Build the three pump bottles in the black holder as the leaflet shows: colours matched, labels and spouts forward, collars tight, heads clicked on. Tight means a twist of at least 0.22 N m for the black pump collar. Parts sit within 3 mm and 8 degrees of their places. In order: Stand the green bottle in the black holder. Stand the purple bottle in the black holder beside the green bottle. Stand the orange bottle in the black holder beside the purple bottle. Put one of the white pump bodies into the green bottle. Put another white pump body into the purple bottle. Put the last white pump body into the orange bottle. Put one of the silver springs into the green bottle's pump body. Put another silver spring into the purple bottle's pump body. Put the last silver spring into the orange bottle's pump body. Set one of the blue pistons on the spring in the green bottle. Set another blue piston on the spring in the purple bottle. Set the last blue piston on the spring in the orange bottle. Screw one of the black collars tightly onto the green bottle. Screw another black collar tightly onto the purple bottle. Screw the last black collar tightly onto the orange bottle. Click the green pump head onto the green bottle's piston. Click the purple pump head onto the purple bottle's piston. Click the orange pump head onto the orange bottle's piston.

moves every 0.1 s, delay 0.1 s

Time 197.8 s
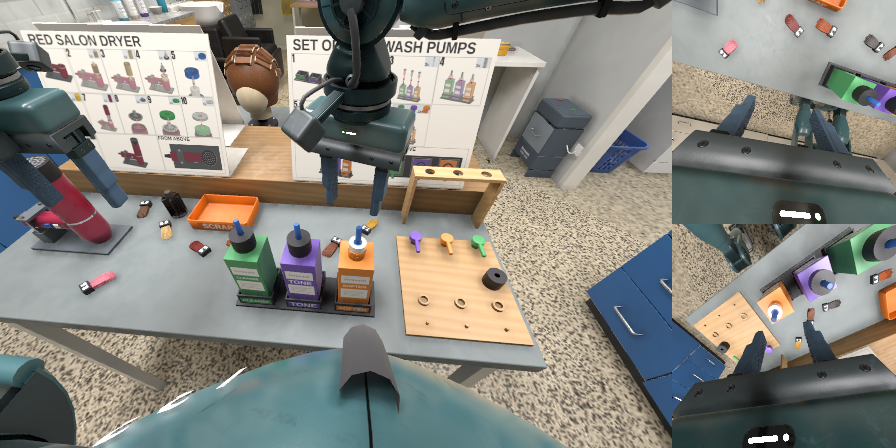C546 R508559317500600500405499531053e578494290 L420556313500600500600500497076e370529264 E505546

R538513502499450499500
R538519501499450500500e535523495
R537523501499450500500e533523493
R536525501499450500500e531525492
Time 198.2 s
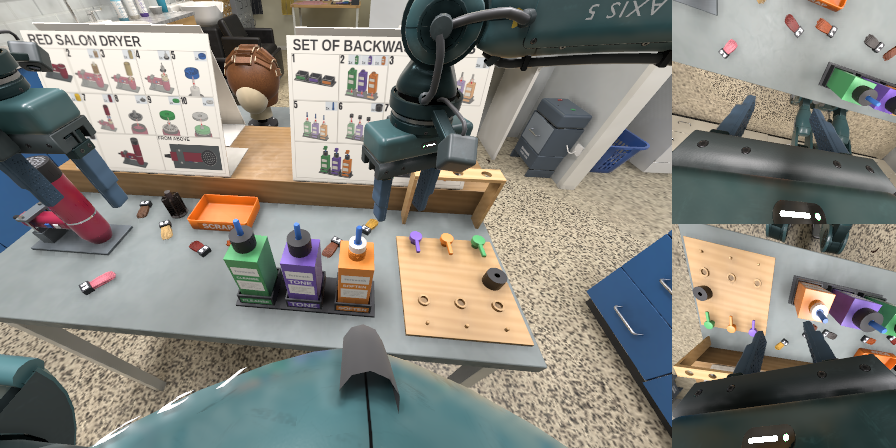C546 R525564317500600500409500459053e594504289 L420556313500600500600500497076e370529264 E505546

R536526502499450500500e530526490
R537527502500450500500e529525487
R536527501500450500500
R536527501500450500500
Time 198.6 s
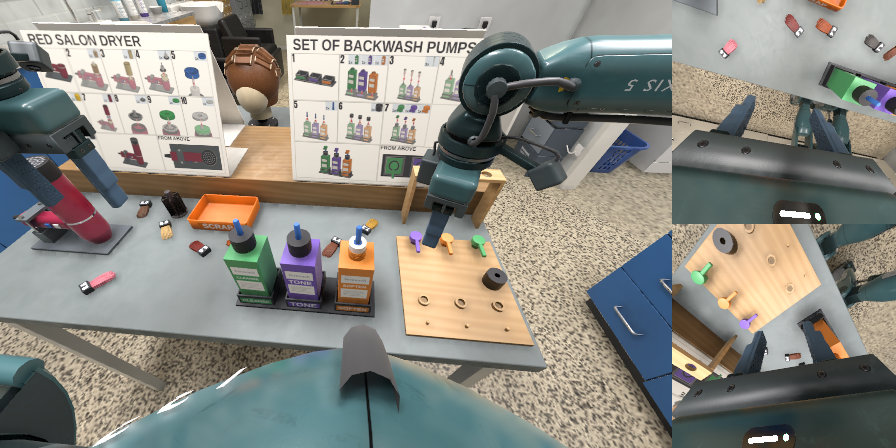C546 R541575318499600500460500408053e608515284 L420556313500600500600500497076e370529264 E505546

R536527502499450499500
R536527502499450499500
R536527502500450500500e519516480
R536527502500450500500
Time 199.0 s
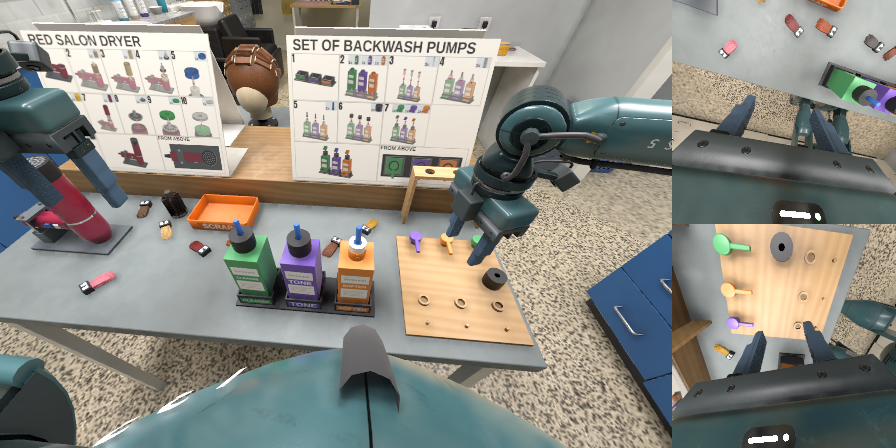C546 R557587319500600500532500405053e618525277 L420556313500600500600500497076e370529264 E505546

R536526502500450500500
R535526502499451500500
R534525501499453500500
R528520501500462500500
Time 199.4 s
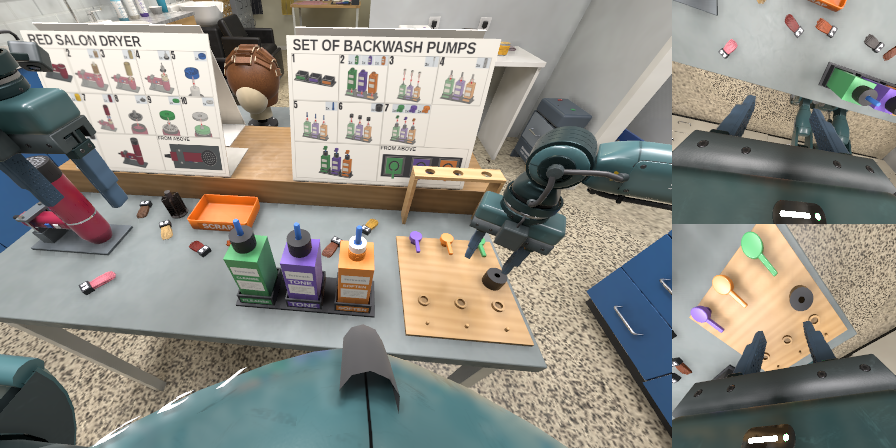C546 R572599320500600500587500450053e625532268 L420556313500600500600500497076e370529264 E505546

R519514501500473500500e505503491
R510508501500485499500
R503502501
R500500500500499500500
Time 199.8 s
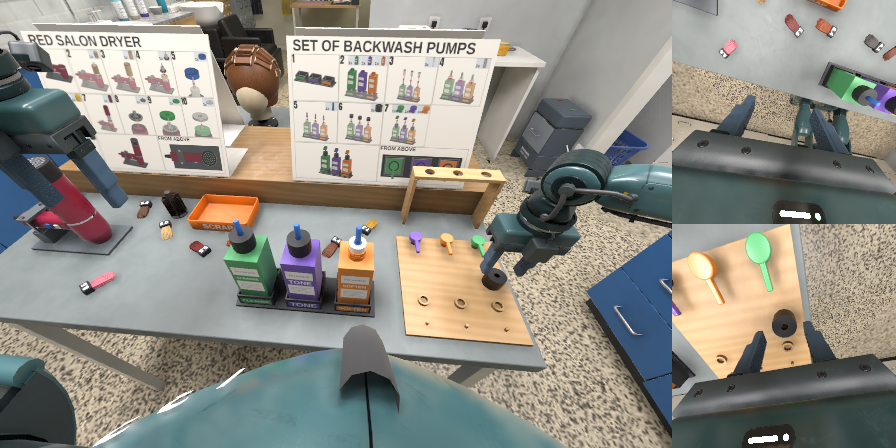C546 R581605320500600500600500490053e627534264 L420556313500600500600500496076e370529264 E505546

hold
R500500500
hold
R500507500
R500515500
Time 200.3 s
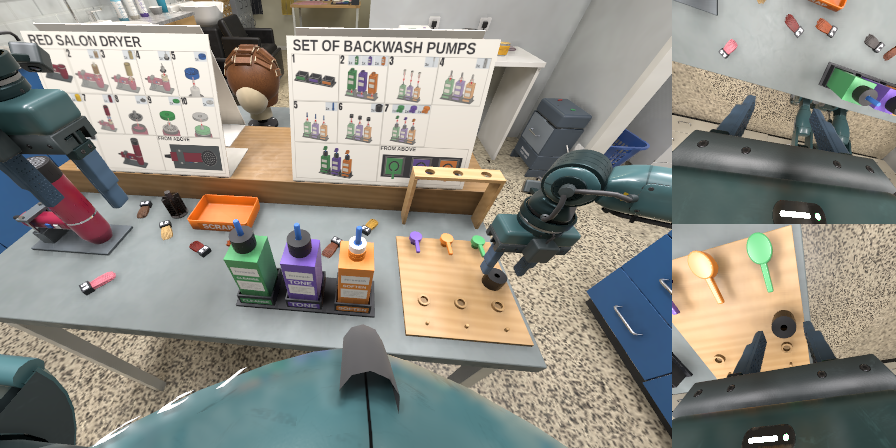C546 R581605320500600500600500491053e627534264 L420556313500600500600500497076e370529264 E505546

R500520500
R500519500
R500514500
R500508500
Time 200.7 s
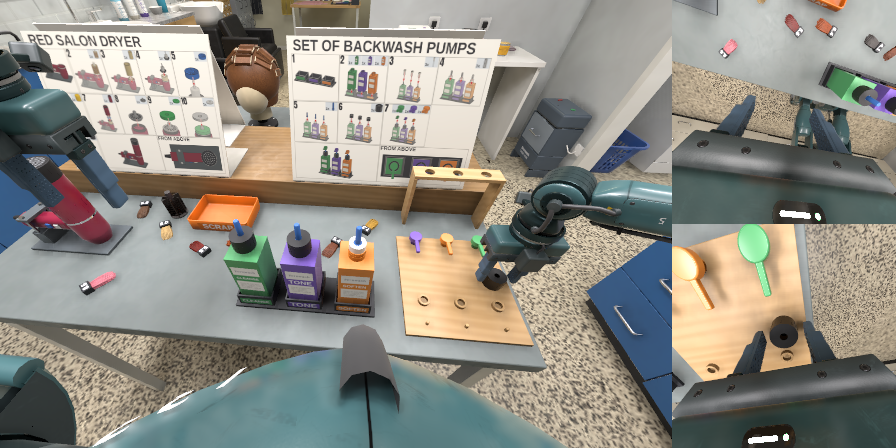C546 R581613320500600500600500491053e627537265 L420556313500600500600500497076e370529264 E505546

hold
hold
R500500500500500500467
hold
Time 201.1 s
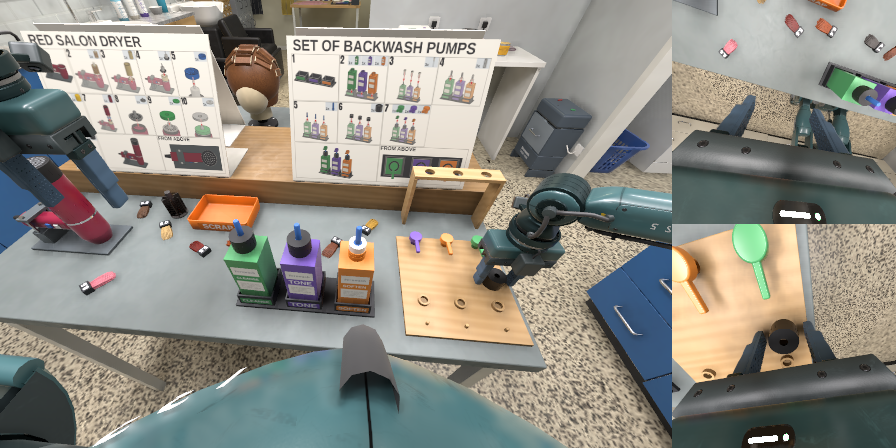C546 R581615320500600500600500491053e627538266 L420556313500600500600500497076e370529264 E505546

hold
hold
R500499500
R499491500
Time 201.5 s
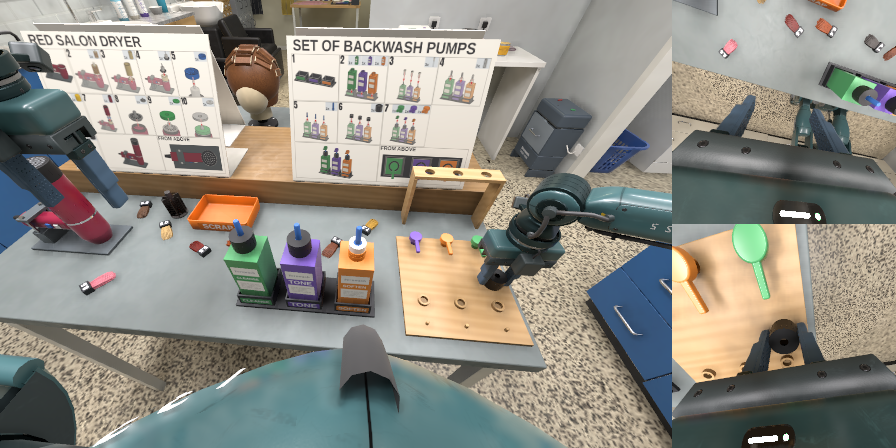C546 R581615320500600500600500491036e627538266 L420556313500600500600500497076e370529264 E505546

R498479500500499500500
R489471499500496500500
R478469498500493500500
R468468497500489500500e491484514
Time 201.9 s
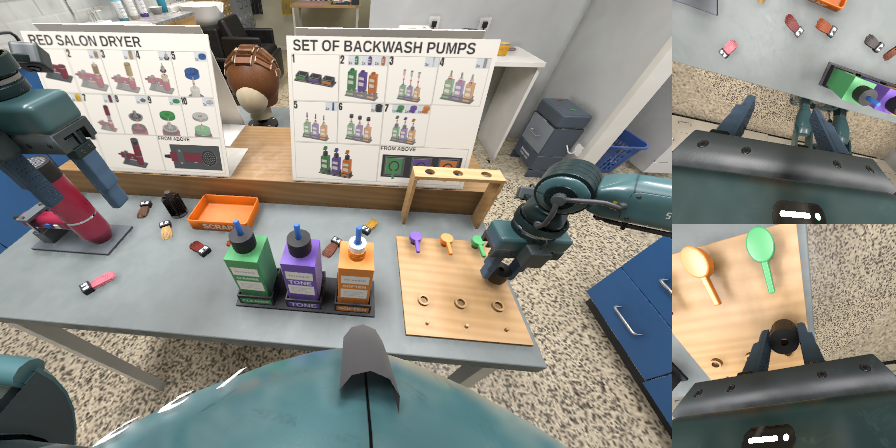C546 R579607320500600500600500494036e627535265 L420556313500600500600500497076e370529264 E505546

R462467496500487500500
R459467496500486500500
R459467496499486500500
R459467496499486500500
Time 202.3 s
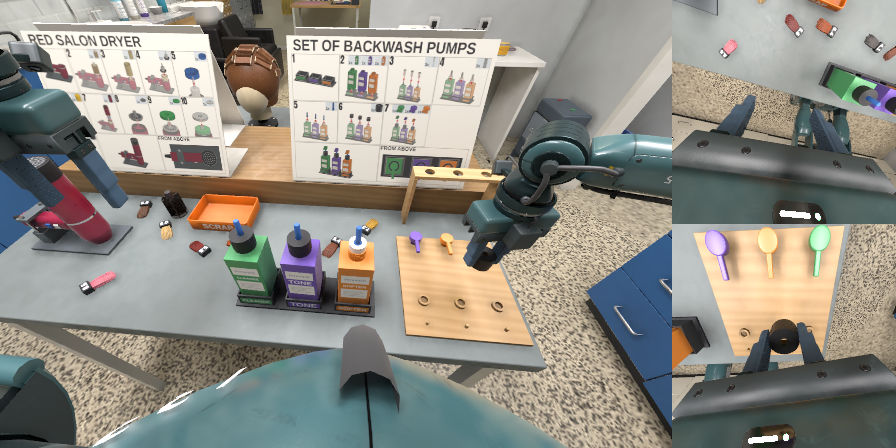C546 R564593319500600501599500512036e622529272 L420556313500600500600500497076e370529264 E505546

R459467496500486500500
R459467496500486500500e475479521
R459467496500486500500e472479521
R458466497500486500500e470479520
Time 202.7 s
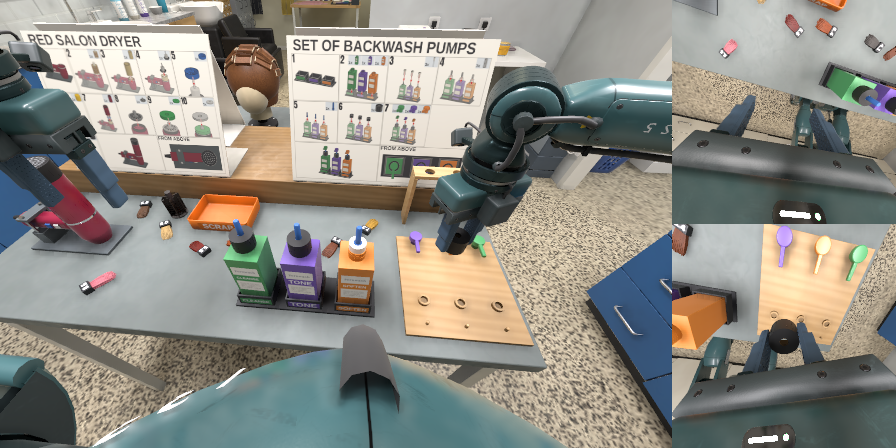C546 R546579317501600500595499532036e612521282 L420556313500600500600500497076e370529264 E505546

R459467496500486500500e469480518
R458469496500486501500e468481516
R457471496500486501500
R456481496500486500500
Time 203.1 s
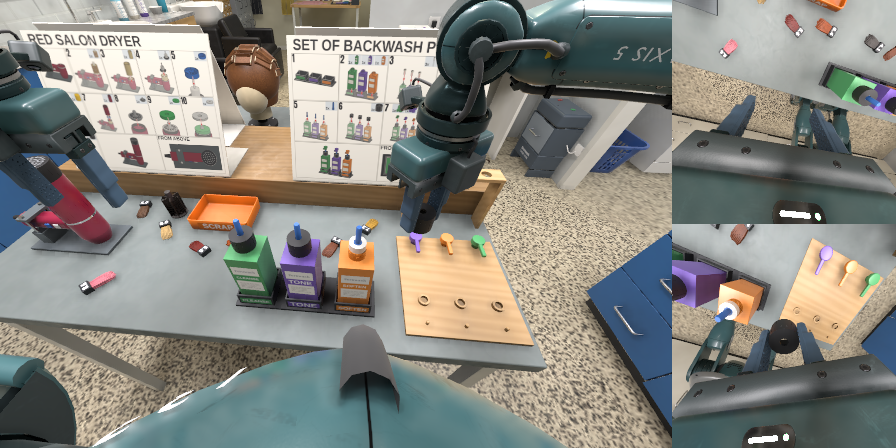C546 R528564315500600500586500552036e599512290 L420556313500600500600500497076e370529264 E505546

R456493496500487500500
R466503497500490500500
R480508498500494500500
R491510499500497501500
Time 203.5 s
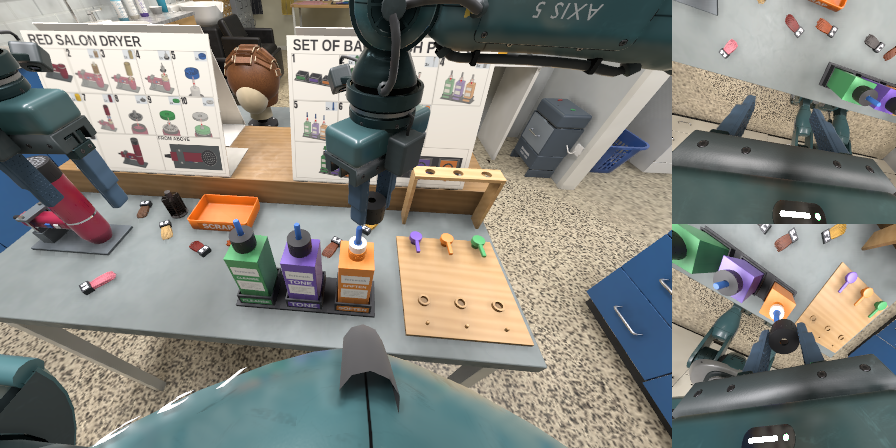C546 R511560313501600500575499567036e584509297 L420556313500600500600500497076e371529264 E505546

R496509500
R499506500
hold
hold
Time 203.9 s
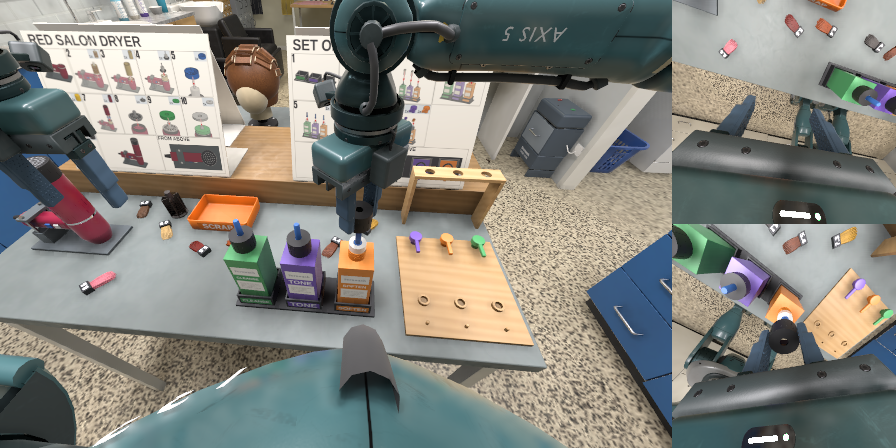C546 R508563313500600500573500569036e582511298 L420556313500600500600500496076e370529264 E505546

R501504500
R502509500e501501500
R502514501e501503501
R501516501
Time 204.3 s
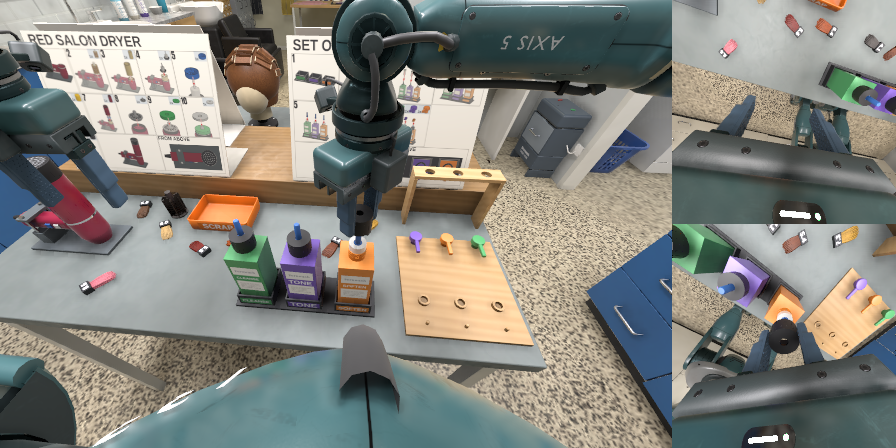C546 R509565313500600500573500569036e582511298 L420556313500600500600500497076e370529264 E505546

R500515500
R500512500
R500510499
R500509499
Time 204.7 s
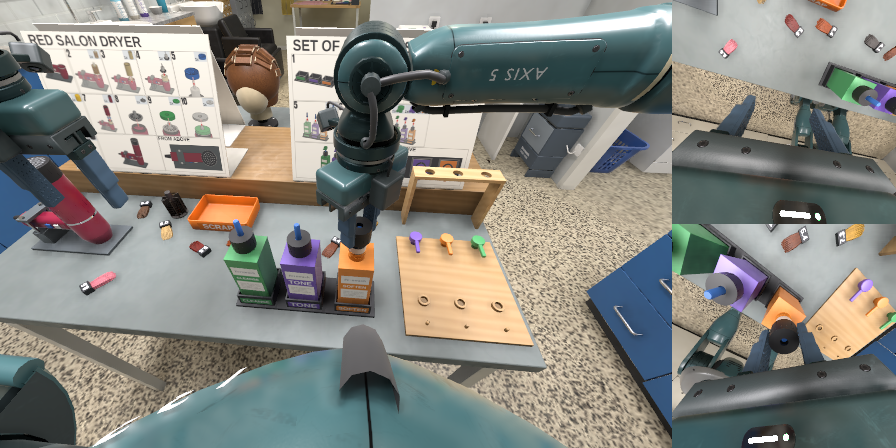C546 R509572313500600500573500568036e582514299 L420556313500600500600500497076e370529264 E505546

R501509500
R500509500
R500508499
R500507499
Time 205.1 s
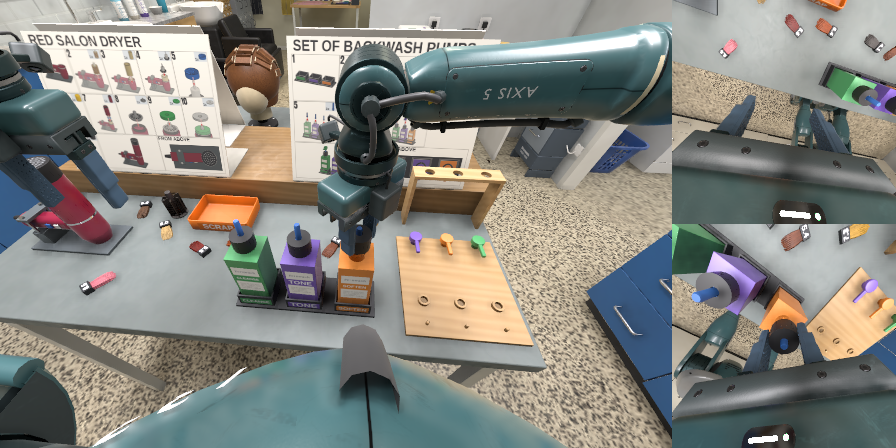C546 R509576313500600500573500568036e582516300 L420556313500600500600500497076e370529264 E505546

hold
hold
R500502501500513500500
R500502501500529500500
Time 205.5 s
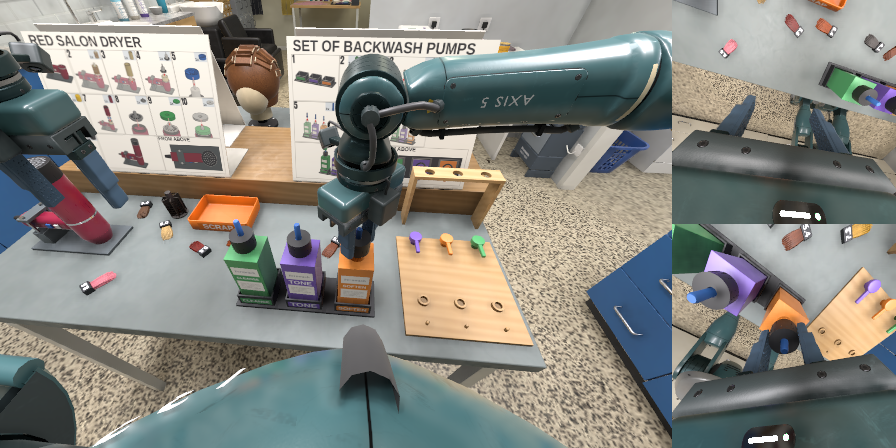C546 R509577313500600501573500568036e583517300 L420556313500600500600500497076e370529264 E505546

R501502501500544499500e497489497
R500500501500554500500
R500500501501559500500
R501500501501560500500e497487496
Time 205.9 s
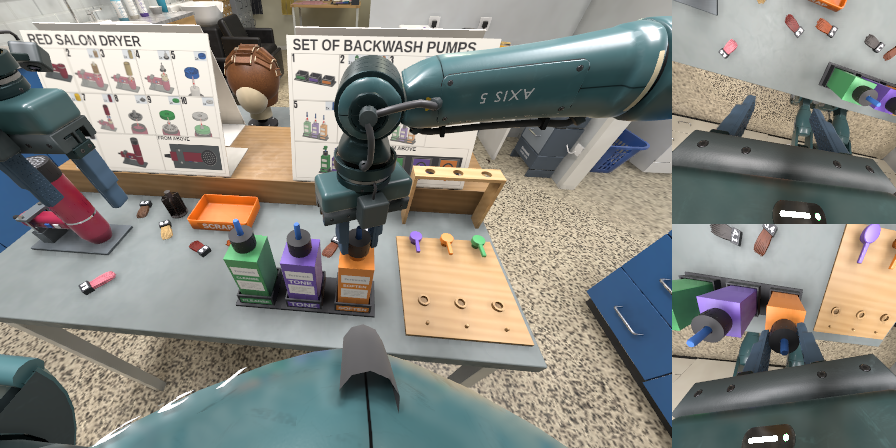C546 R509577313500600500599500516036e582513299 L420556313500600500600500497076e370529264 E505546

R501500501501560500500
R500500501501561500500
R500500500501560499500e495484494
R500500501502560499500
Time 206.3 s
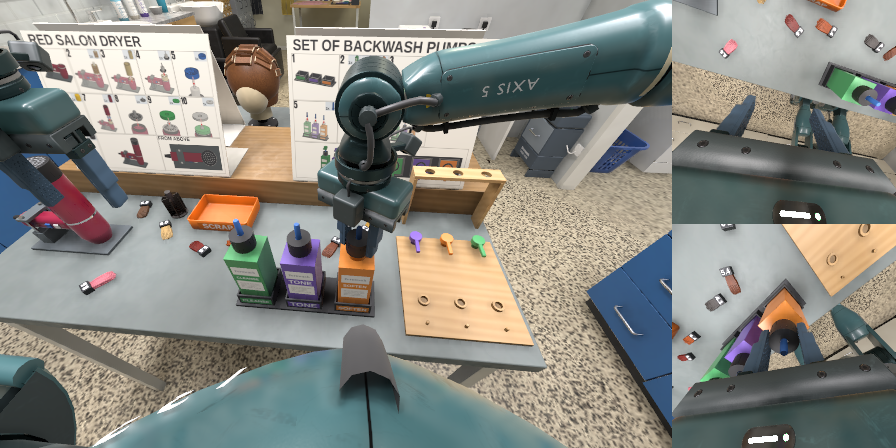C546 R509578313500600499575500434036e581509298 L420556313500600500600500496076e370529264 E505546

R501500501502561500500
R501500501502561500500
R501500501502560500500e493482492
R500499501502560499500
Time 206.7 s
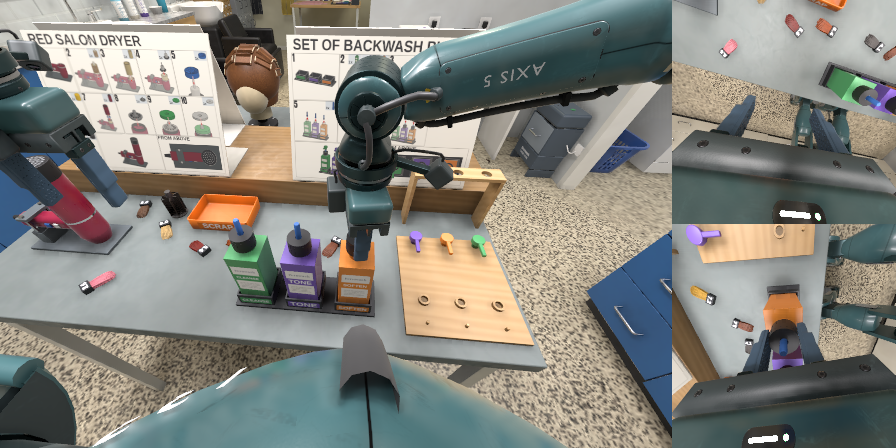C546 R509577313500600499496499400036e579502295 L420555313500600500600500497076e370529264 E505546

R500499502502561499500
R501500502502561499500e489480490
R502500502502560499500
R502499501502560499500
